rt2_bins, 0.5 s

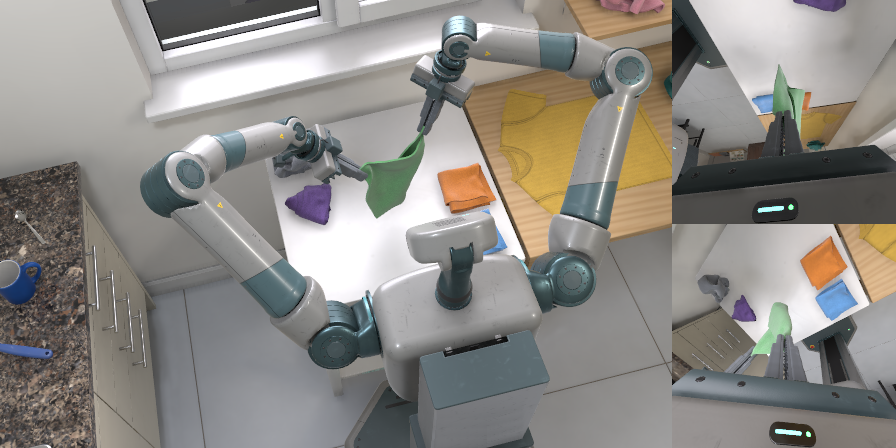R 517 -81 1163, -5 28 -96, -71 -68 -16, 3. L 499 82 1065, 1 -59 -80, 100 0 0, 3. Base. Camera -530 254 2536, 52 -5 -85, -22 -97 -8

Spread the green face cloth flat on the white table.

0 96 124 109 139 145 76 247 102 140 132 155 127 128 248 128 128 128
